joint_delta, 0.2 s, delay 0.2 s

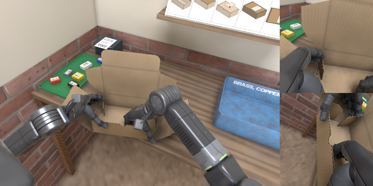R joints 81 24 -65 88 79 -78 -16, 529 -31 26, -3 -15 -99, 28 95 -15, 96, tips 15 -12 123, 21 106 124, 4 107 125, -13 107 122, -28 103 103. L joints 38 28 -30 128 11 -83 93, 537 115 65, 45 -57 -69, -82 -57 -6, 96, tips 16 17 120, 22 -110 122, 3 -110 123, -12 -113 118, -28 -110 98. Torso joints 180. Base. Camera 124 -168 614, 69 24 -68, 37 -93 4

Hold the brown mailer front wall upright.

R502492489488498488500499t500500500i500500500m500503501r500500500l500501500 L497533528485587544460500t499499500i487502499m506498499r500500500l500500500 T499
